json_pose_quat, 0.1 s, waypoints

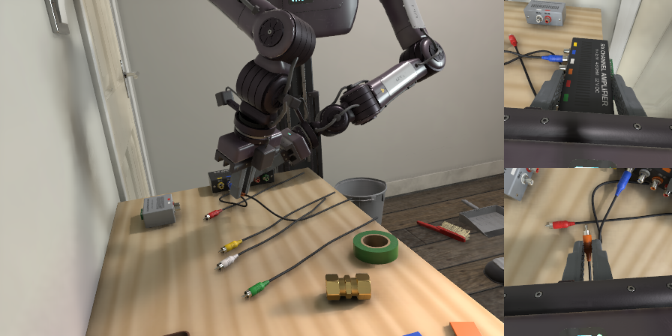R 486 -302 51, -36 -22 -91, -53 85 0, 9. L 330 -241 36, 1 -93 -36, -100 0 -1, 60. Camera 1155 -406 317, -93 18 -32, 23 97 -11
{"right": {"position": [0.486, -0.302, 0.051], "rotation": [0.207, 0.267, -0.939, 0.057], "gripper": 0.009}, "left": {"position": [0.330, -0.241, 0.036], "rotation": [0.395, 0.581, -0.586, 0.403], "gripper": 0.060}}

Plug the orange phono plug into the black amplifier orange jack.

{"right": {"position": [0.469, -0.284, 0.047], "rotation": [0.214, 0.120, -0.969, 0.026], "gripper": 0.000}, "left": {"position": [0.331, -0.238, 0.017], "rotation": [0.384, 0.596, -0.586, 0.392], "gripper": 0.049}}
